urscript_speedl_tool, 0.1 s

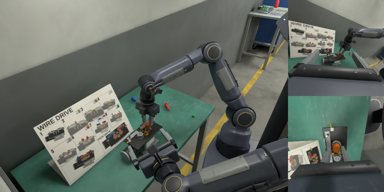R 2 710 759, 0 100 0, 79 0 -61, 32. L -1 520 463, -33 21 92, 89 -26 38, 110. Base. Camera 1664, -1 59 81, 100 2 0

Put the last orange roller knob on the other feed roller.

speedl(in_tool([0.104, -0.054, -0.071, 0.00, 0.00, -0.48]), a=5) # right
rq_move(158) # right
speedl(in_tool([0.000, 0.000, 0.000, 0.00, 0.00, 0.00]), a=5) # left
rq_move(0) # left
set_base([0.000, 0.000, 0.00])
